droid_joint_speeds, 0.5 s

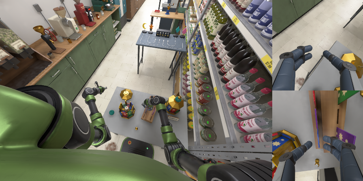R joints -22 4 88 38 -72 114, 471 11 137, 1 4 -100, -14 -99 -4, 27, tips 0 -23 145, 12 22 147, -12 22 147. L joints 45 0 97 49 -73 63, 511 512 211, 51 35 -79, 59 -81 2, 27, tips 0 23 146, 12 -22 147, -12 -21 147. Torso joints 813. Base. Camera 101 21 1006, 52 15 -84, 27 -96 0

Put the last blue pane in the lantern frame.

[0.00, 0.00, -0.02, 0.01, 0.01, -0.01, 0.82, 0.000, 0.007, 0.000, 0.000, -0.012, 0.000, 0.000, -0.008, 0.000, 0.00, 0.00, 0.00, 0.00, 0.00, 0.00, 0.78, 0.000, 0.000, 0.000, 0.000, 0.000, 0.000, 0.000, 0.000, 0.000, 0.000, 0.000, 0.000, 0.000]
